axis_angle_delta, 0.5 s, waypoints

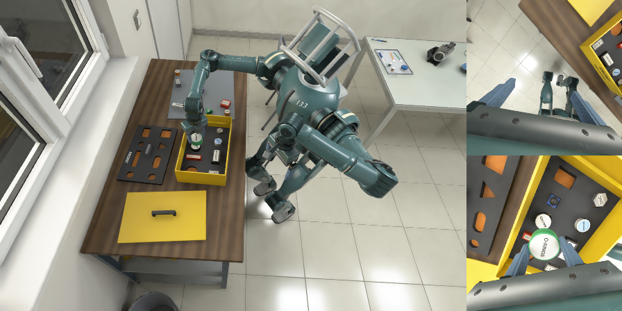R 506 -158 139, 0 -1 -100, -99 -10 1, 57. L 348 231 323, 0 0 -100, 0 -100 0, 110. Base. Camera 772 586 1107, -31 -48 -82, -87 49 4

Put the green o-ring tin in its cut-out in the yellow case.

right position: 6.8 8.0 -3.6; rotation: 0.03 -0.08 -1.00 7.2; gripper: 5.2
left position: 0.0 0.0 0.0; rotation: -0.93 0.37 -0.01 0.1
base: 0.0 0.0 0.0
